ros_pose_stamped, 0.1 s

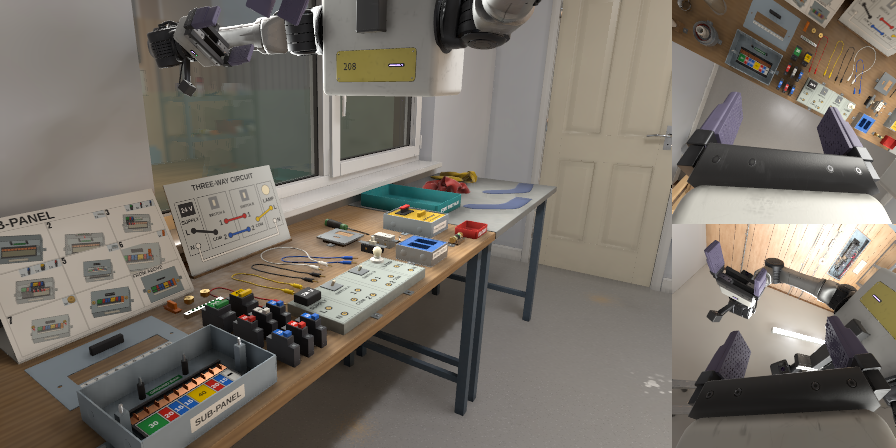R 378 -159 1426, -8 99 8, -81 -2 -58, 94. L 468 40 1446, 12 -43 -89, -96 -27 0, 94. Base. Camera 1057 553 1336, -79 -54 -29, -56 83 0
right_pose: {position: {x: 0.3781, y: -0.1592, z: 1.4257}, orientation: {x: -0.614, y: 0.283, z: 0.364, w: 0.640}}
right_gripper: {position: 0.0940}
left_pose: {position: {x: 0.4677, y: 0.0397, z: 1.4463}, orientation: {x: 0.774, y: -0.589, z: 0.183, w: 0.142}}
left_gripper: {position: 0.0940}
base: {forward: 0.0000, left: 0.0000, turn_left: 0.000}

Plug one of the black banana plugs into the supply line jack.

right_pose: {position: {x: 0.3985, y: -0.1582, z: 1.3993}, orientation: {x: -0.498, y: 0.417, z: 0.439, w: 0.622}}
left_pose: {position: {x: 0.4676, y: 0.0397, z: 1.4466}, orientation: {x: 0.774, y: -0.589, z: 0.183, w: 0.142}}
base: {forward: -0.0002, left: 0.0000, turn_left: 0.000}
